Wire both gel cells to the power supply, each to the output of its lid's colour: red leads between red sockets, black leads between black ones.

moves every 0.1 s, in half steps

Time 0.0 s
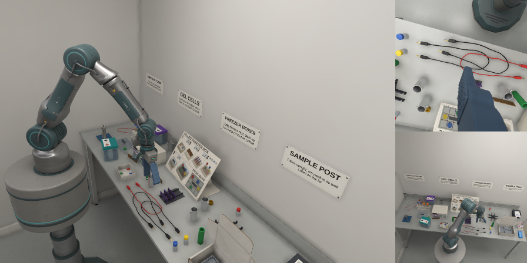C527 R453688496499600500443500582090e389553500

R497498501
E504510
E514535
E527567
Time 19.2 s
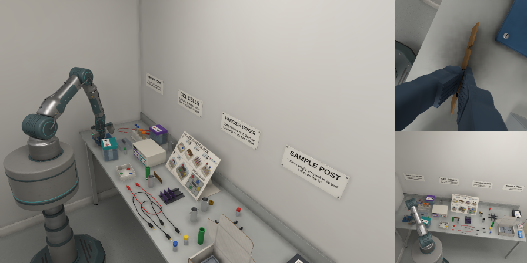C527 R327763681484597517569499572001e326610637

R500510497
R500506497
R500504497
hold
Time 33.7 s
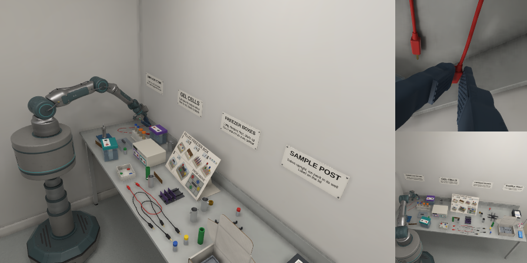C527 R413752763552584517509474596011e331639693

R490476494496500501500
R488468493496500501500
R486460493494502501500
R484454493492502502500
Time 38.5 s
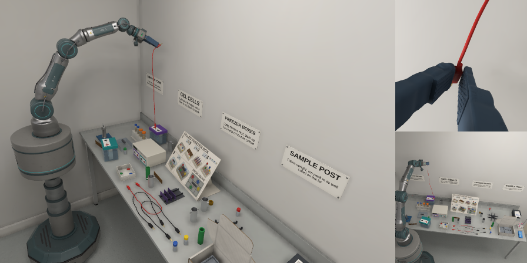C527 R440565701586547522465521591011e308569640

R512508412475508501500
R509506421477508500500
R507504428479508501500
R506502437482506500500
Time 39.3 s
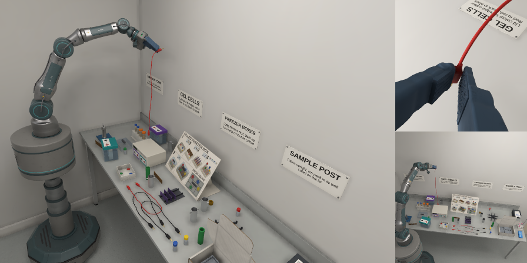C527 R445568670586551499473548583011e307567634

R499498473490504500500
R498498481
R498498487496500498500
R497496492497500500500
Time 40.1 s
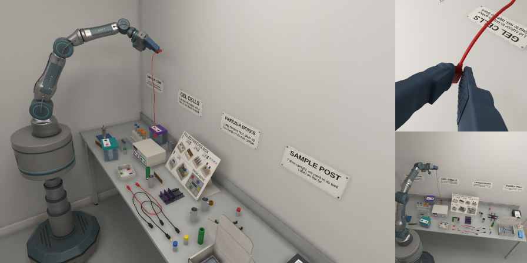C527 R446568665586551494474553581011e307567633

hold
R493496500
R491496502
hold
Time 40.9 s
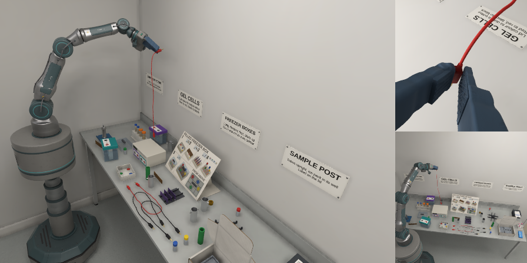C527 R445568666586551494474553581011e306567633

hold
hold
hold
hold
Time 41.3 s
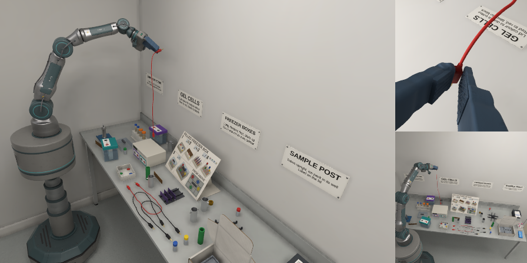C527 R445568666586551494474553581011e306567633

hold
hold
R496502501498500501500
R496510501496498501500
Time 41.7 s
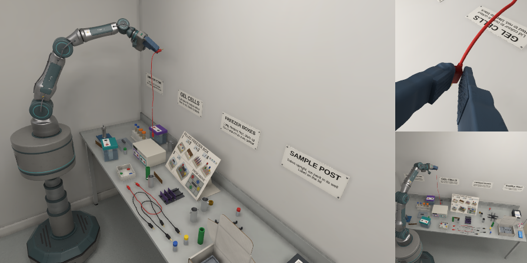C527 R445569666586551494474553581011e306567633

R497518502492498503500
R497526502491498504500
R498536504487496506500
R498544504482496510500
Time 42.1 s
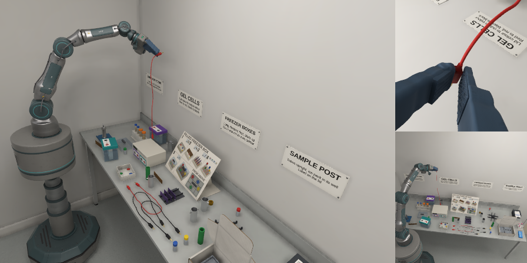C527 R445575666584553492470558576011e307567634

R499552506479494512500
R497562507476494511500
R497572507473492513500
R495574508471490513500
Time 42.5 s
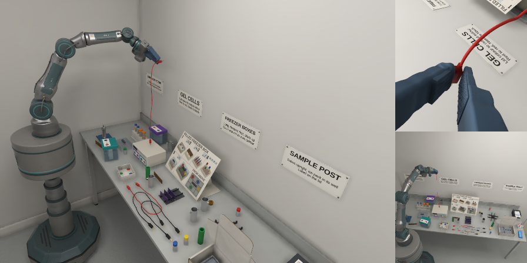C527 R445586667581558487463566565011e309569636

R498578508469488514500
R495578507467488514500
R496578509467488515500
R493574512469486513500
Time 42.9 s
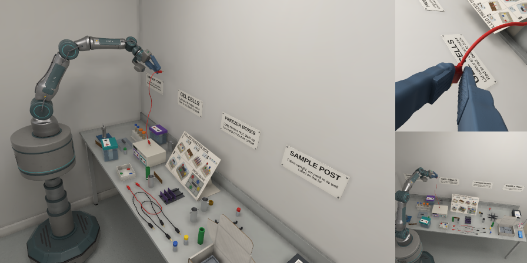C527 R445605670575563479449575541011e312571639

R492572517468484513500
R490568517468484512500
R489564521468484511500
R488562526470482511500
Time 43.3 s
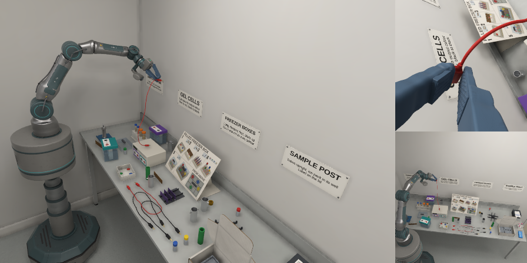C527 R444619673573563474440577519011e314573643

R486560530470482510500
R487558533469480509500
R484558535469478510500
R483554536471478508500
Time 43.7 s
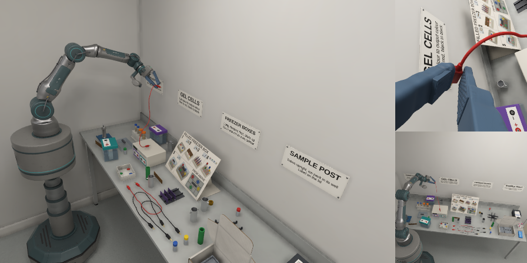C527 R442634681572562469433573489011e316576649

R484554537471478507500
R484554538471478507500
R484554535472478508500
R485554534472478507500
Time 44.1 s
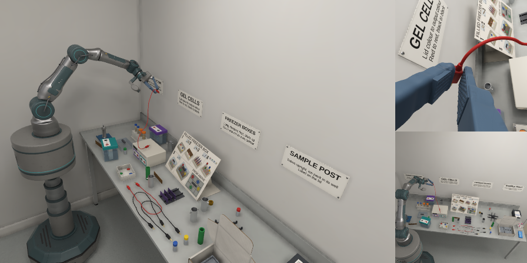C527 R439646689574559468433564462011e317580654

R487556532472478505500
R487558533471476506500
R488558533471476506500
R488558530470478507500
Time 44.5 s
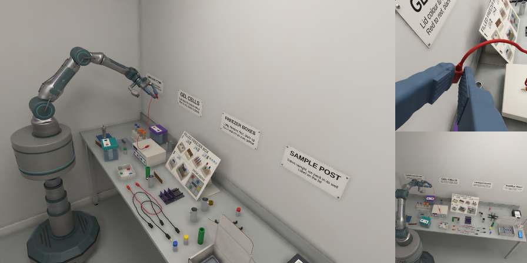C527 R437658696577556469438552441011e319584660

R489560528471478507500
R489564528471476505500
R490566528472474506500
R491566531472474506500
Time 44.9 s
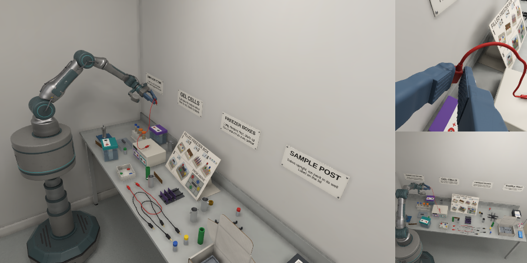C527 R435673703580553471450531419011e322590667

R489570531473476504500
R488572531473476504500
R489574531476476505500
R490574529480478504500
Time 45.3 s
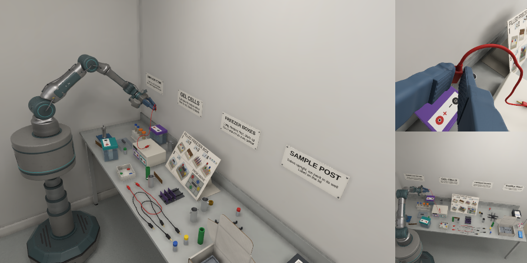C527 R433687710582550474463514408011e325598673

R490576525483480504500
R490574523486482503500
R491568519488486503500
R492562515490488503500
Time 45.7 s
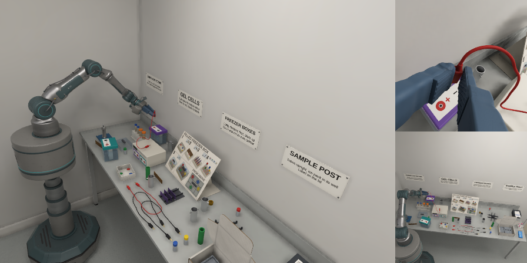C527 R431706716584550480477501403011e327607679

R492552510493490504500
R493544505496492503500
R496534503498496500500
R498526500
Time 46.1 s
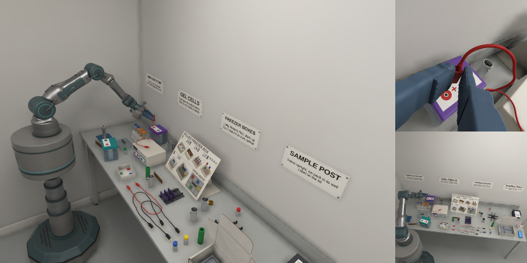C527 R430716718585550483482496402011e329613682

R498516498
R498510496
hold
hold
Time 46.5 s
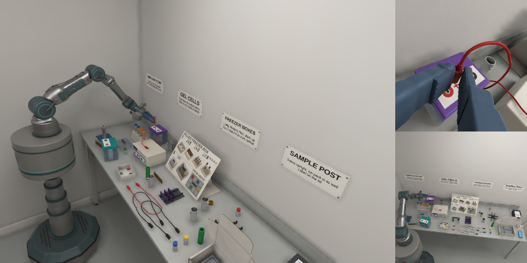C527 R430719718585550483482496402011e330615683

hold
hold
R500498498
R502498496
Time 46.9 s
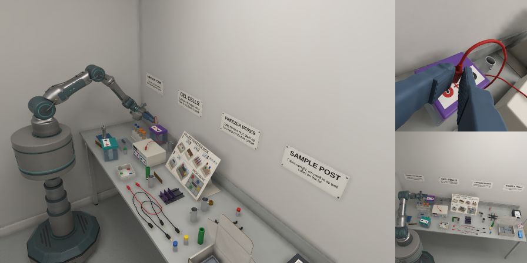C527 R430719718585550483482496402011e330615683

R502498496
hold
hold
hold
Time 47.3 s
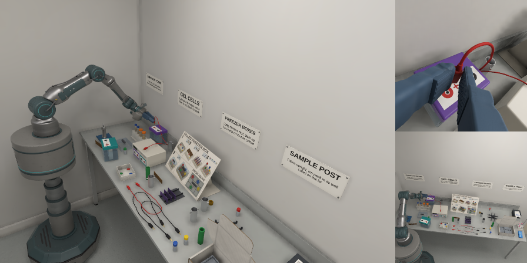C527 R430719718585550483482496402011e330616683

hold
hold
hold
hold
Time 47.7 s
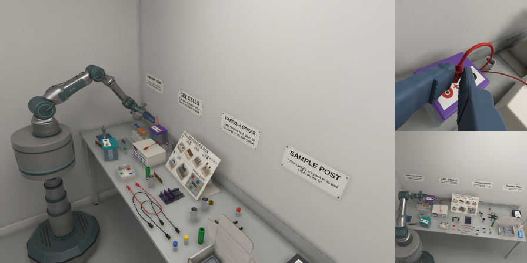C527 R430719718585550483482496402011e330616683

R500504498
R500512500500500498500
R498520500
R498522500
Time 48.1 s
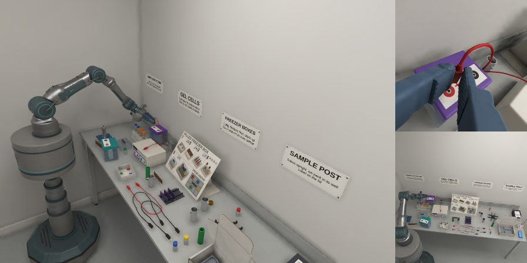C527 R430722718585550482482496402011e331618684

R498520498500500498500
R498518498
R498520498
R498526498
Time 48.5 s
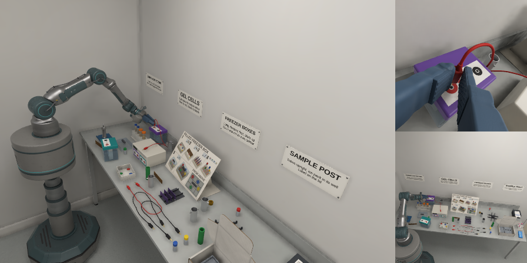C527 R430725718586548482482497402011e332622685

R498536498
R500548498
R501554496
R501558494
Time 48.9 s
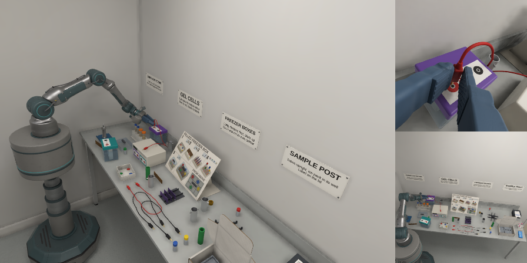C527 R430726719587546482481498402012e332625686

R505542493
hold
hold
hold
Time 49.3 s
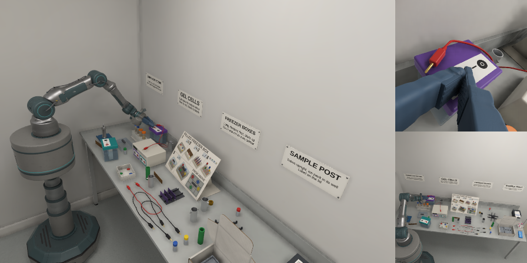C527 R430731719586548482482496402000e333626687

hold
R500498498500500500500
hold
hold
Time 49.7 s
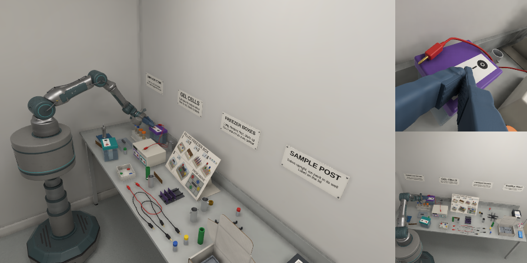C527 R430731719586548482481496402000e332626687

hold
hold
R499494494504502502500
R499490492508506501500
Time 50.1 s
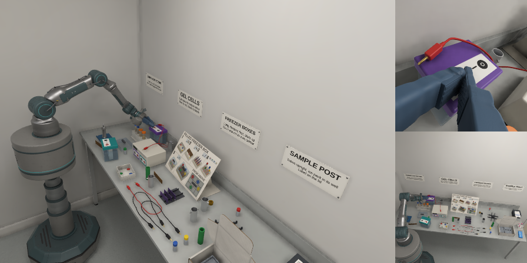C527 R430730719586548482480498402000e332625686

R499480492514510502500
R498472492521514502500
R497466490528520503500
R498464490531522503500
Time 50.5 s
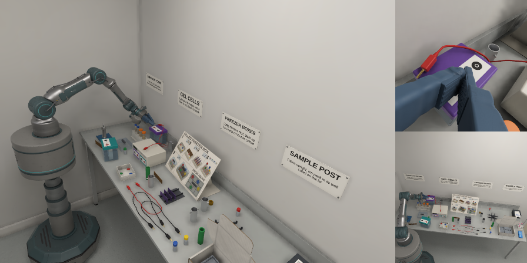C527 R430725717583553480469514406000e332620684

R500464491530522502500
R499464491531522503500
R498464488531522503500
R499462490531522503500
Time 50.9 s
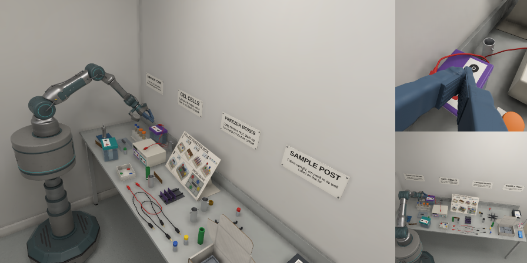C527 R430719716579558480456531416000e330613681

R498464490531524503500
R499464492532524503500
R498464492531522503500
R498464490530522502500
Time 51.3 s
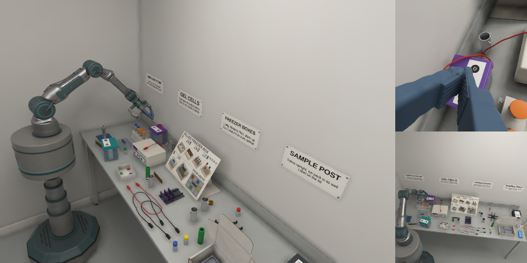C527 R430710714574565481440550437000e329606677

R498462490530522502500
R499462491529522503500
R499464491530524504500
R498464493531524502500
